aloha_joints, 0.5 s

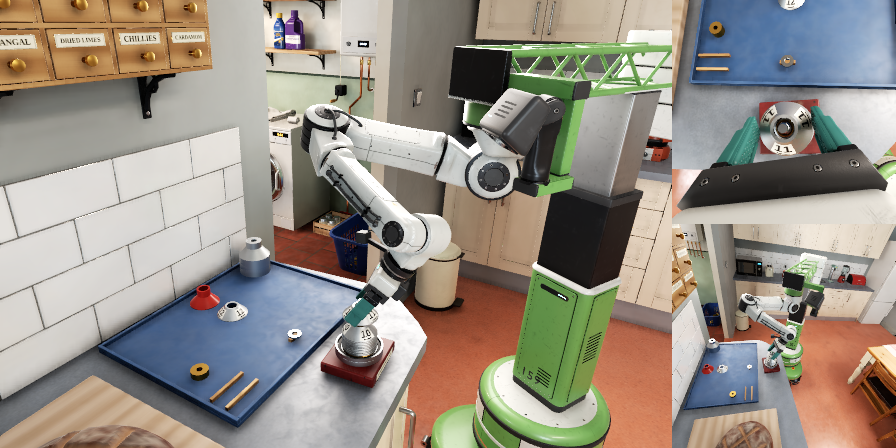R joints 40 103 -107 137 -112 96 147, 660 -4 139, 36 -41 -84, -75 -66 0, 72. Torso joints 503. Base. Camera 1120 691 689, -46 -79 -40, -87 50 1
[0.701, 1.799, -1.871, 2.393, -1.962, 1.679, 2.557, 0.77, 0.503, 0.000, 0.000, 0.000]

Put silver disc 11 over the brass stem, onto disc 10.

[0.675, 1.735, -1.952, 2.369, -2.052, 1.675, 2.583, 0.72, 0.503, 0.000, 0.000, 0.000]
